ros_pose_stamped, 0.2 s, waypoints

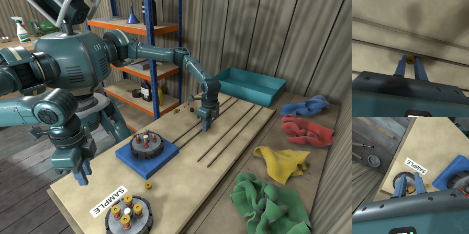R 521 -265 163, 0 -1 -100, -71 71 0, 22. L 563 268 30, -1 1 -100, -1 100 1, 22. Base. Camera 917 -359 567, -54 63 -56, 76 65 -1
right_pose: {position: {x: 0.5208, y: -0.2655, z: 0.1625}, orientation: {x: 0.381, y: -0.924, z: 0.002, w: 0.003}}
right_gripper: {position: 0.0220}
left_pose: {position: {x: 0.5628, y: 0.2682, z: 0.0300}, orientation: {x: 0.005, y: -1.000, z: -0.005, w: 0.004}}
left_gripper: {position: 0.0217}
base: {forward: 0.0000, left: 0.0000, turn_left: 0.000}

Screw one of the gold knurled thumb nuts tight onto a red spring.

right_pose: {position: {x: 0.5207, y: -0.2655, z: 0.1626}, orientation: {x: 0.381, y: -0.924, z: 0.002, w: 0.003}}
left_pose: {position: {x: 0.5595, y: 0.2565, z: 0.0782}, orientation: {x: 0.034, y: -0.999, z: -0.004, w: 0.002}}
left_gripper: {position: 0.0004}
base: {forward: 0.0001, left: 0.0001, turn_left: 0.000}
